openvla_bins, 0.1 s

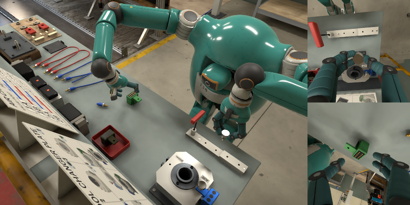R -117 -49 1044, 32 31 89, -95 8 31, 67, tips 0 -43 145, 12 42 147, -12 42 147. L 237 100 754, -3 70 71, 64 56 -53, 16, tips 0 18 145, 12 -15 147, -12 -15 146. Base. Camera 803, 4 -70 -72

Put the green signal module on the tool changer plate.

129 126 127 119 121 121 137 128 128 128 128 128 128 128 128 128 128 128 128 128 128 128 2 128 128 128 128 128 128 128 128 128 128 128 128
